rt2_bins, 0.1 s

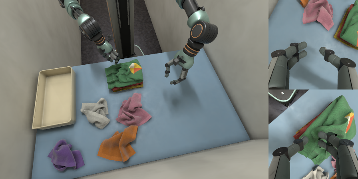R 387 -256 111, 24 25 -94, 71 61 34, 22, tips 0 -20 146, 12 19 146, -12 19 146. L 677 -54 208, 14 -42 -90, -98 -17 -8, 29, tips 0 23 145, 12 -22 147, -12 -22 147. Base. Camera 874 -347 760, -36 17 -92, 43 90 0

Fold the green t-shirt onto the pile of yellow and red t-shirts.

0 128 128 126 132 120 128 210 128 128 128 128 128 128 128 128 128 128 128 128 128 128 128 198 128 128 128 128 128 128 128 128 128 128 128 128
